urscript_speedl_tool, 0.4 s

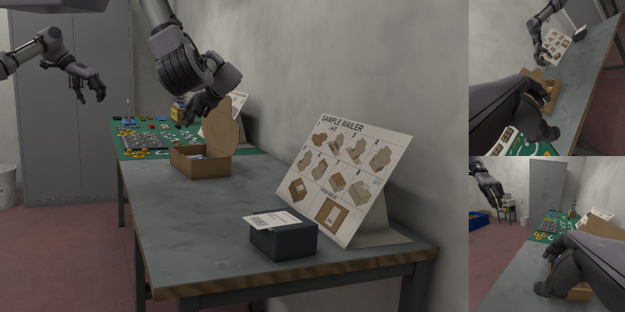R -151 197 1352, -51 86 2, -20 -14 97, 49, tips 15 15 125, 23 79 126, 5 79 125, -11 40 66, -27 38 59. L -510 150 1492, 21 97 12, -95 18 24, 52, tips 15 -13 124, 24 -80 126, 5 -81 125, -11 -40 67, -27 -37 59. Base. Camera 420, 1 23 97, 100 -3 0

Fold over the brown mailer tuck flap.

speedl(in_tool([0.000, 0.000, 0.000, 0.00, 0.00, 0.00]), a=5) # right
rq_move(123) # right
set_thumb([0.000, 0.000, 0.000]) # right
set_index([0.000, 0.000, 0.000]) # right
set_middle([0.000, 0.000, 0.000]) # right
set_ring([0.000, 0.000, 0.000]) # right
set_little([0.000, 0.000, 0.000]) # right
speedl(in_tool([0.000, 0.000, 0.000, 0.00, 0.00, 0.00]), a=5) # left
rq_move(117) # left
set_thumb([0.000, 0.000, 0.000]) # left
set_index([0.000, 0.000, 0.000]) # left
set_middle([0.000, 0.000, 0.000]) # left
set_ring([0.000, 0.000, 0.000]) # left
set_little([0.000, 0.000, 0.000]) # left
set_base([0.145, 0.124, -0.567])
